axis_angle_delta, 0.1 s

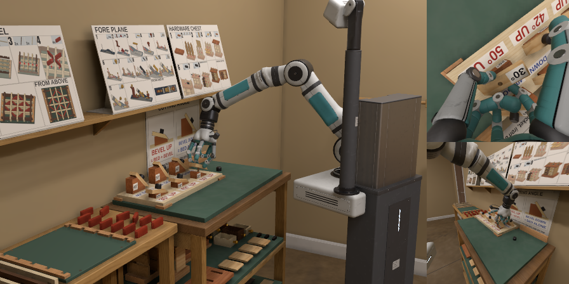R 558 345 906, -14 36 -92, 92 38 1, 35, tips 0 -19 146, 109 -35 131, 17 23 147, -19 22 145, 20 6 93. Base. Camera -1107 1687 1473, 74 -63 -22, -65 -76 0

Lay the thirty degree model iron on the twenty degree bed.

position: -0.1 0.1 -0.3; gripper: 2.0; thumb: 0.0 0.7 -0.4; index: 0.2 -0.1 -0.2; middle: 0.0 -0.6 -0.2; ring: 0.1 -0.6 -0.2; little: 0.0 0.0 0.0
base: 0.0 0.0 0.0
